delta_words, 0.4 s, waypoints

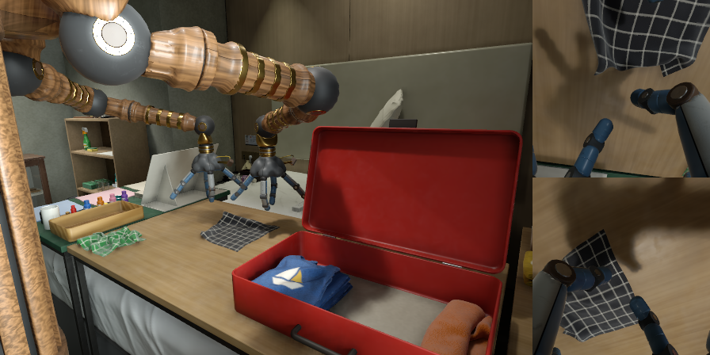R -3 381 1201, 0 100 2, -29 2 -96, 41, tips 0 -30 179, 146 0 157, 0 30 179, -144 0 160. L -243 380 1325, 0 100 1, 31 1 -95, 40, tips 0 30 179, 146 0 157, 0 -30 179, -146 0 158. Base. Camera 502, -1 23 97, 100 4 0

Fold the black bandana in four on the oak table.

R left 59 up 8 near 71 cw 5 close 1t500499500i500500500m500500500r497500497 L left 34 up 5 near 51 cw 26 open 1t500500500i500500500m500500500r499500499 B500500500
